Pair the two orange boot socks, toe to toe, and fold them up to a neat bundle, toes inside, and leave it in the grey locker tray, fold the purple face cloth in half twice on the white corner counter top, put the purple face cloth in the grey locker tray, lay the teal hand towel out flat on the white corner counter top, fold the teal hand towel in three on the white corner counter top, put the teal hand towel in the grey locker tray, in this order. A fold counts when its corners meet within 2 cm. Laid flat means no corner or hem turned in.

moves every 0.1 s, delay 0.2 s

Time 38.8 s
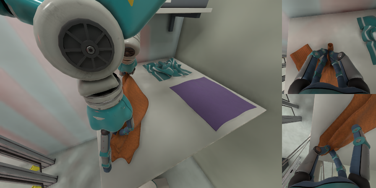C542 R486560280500600500599500489000t500496623i575500622m500509622r425500622e538462301 L481556354481576562552454572002t500505624i510500624m500490623r493500623e433486291 E494542

R500504499e498500499 L465504493499485499500
R501509498 L467510493496485498500
R501512498 L471516493495487497500
R501514499 L476518494495489497500
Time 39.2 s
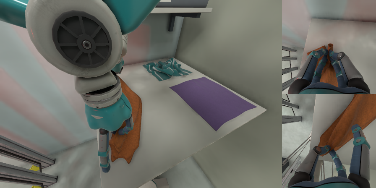C542 R486560279500600500599500489000t500496623i575500622m500509622r425500622e538460300 L465556351468575558536452580002t500506624i510500624m500490623r493500623e425485291 E494542

R501514499 L483518495495493497500
R501513499 L488517496494496496500
R501514499 L491516497494498496500
R501513499 L494515497495498496500
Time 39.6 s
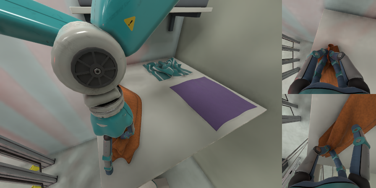C542 R486566279500600500599500489000t500496623i575500622m500509622r425500622e537464300 L456564349464580548522458588002t500506624i510500624m500490623r493500623e420489289 E494542

R501507499 L497509498
L499503498499500499500
hold
hold
